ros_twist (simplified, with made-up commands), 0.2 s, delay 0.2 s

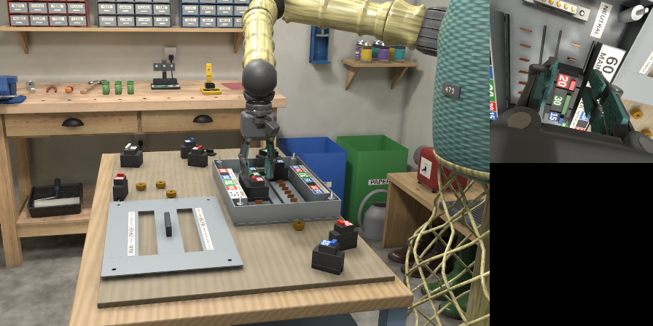R 626 -157 107, 0 0 -100, 99 -14 0, 48. Base. Camera 1054 1020 528, -30 -90 -31, -95 31 2

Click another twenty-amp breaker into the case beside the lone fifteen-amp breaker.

twist: {linear: {x: 0.204, y: -0.087, z: 0.009}, angular: {x: 0.00, y: 0.00, z: -1.08}}
gripper: {position: 0.048}
cmd_vel: {linear: {x: 0.000, y: 0.000}, angular: {z: 0.00}}
